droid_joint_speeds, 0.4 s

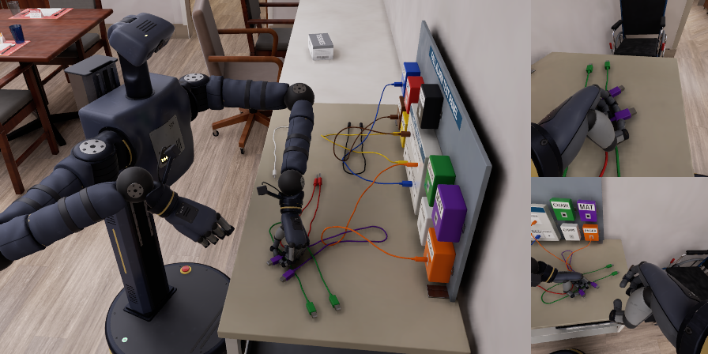R joints 81 87 -61 132 -91 61 -117, 437 -248 224, 4 50 -86, 100 -7 0, 14, tips 17 26 106, 17 67 108, 7 43 75, -10 40 66, -21 39 60. L joints 89 23 -112 97 71 -23 61, 503 -78 -3, -27 -39 -88, -82 57 0, 5, tips 18 -32 106, 18 -59 108, 7 -44 72, -10 -40 64, -21 -39 58. Torso joints 593. Base. Camera 938 -923 941, -39 72 -57, 89 46 -4

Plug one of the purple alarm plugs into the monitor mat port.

[0.00, 0.00, 0.00, 0.00, 0.00, 0.00, 0.00, 0.86, 0.000, 0.000, 0.000, 0.000, 0.000, 0.000, 0.000, 0.000, 0.000, 0.000, 0.000, 0.000, 0.000, 0.000, 0.000, 0.03, 0.01, 0.01, 0.02, 0.04, -0.02, -0.01, 1.00, -0.004, 0.027, 0.025, -0.006, -0.023, 0.030, 0.000, 0.000, -0.010, 0.000, 0.000, -0.006, 0.002, -0.003, -0.006, 0.000, 0.000, 0.000, 0.000]
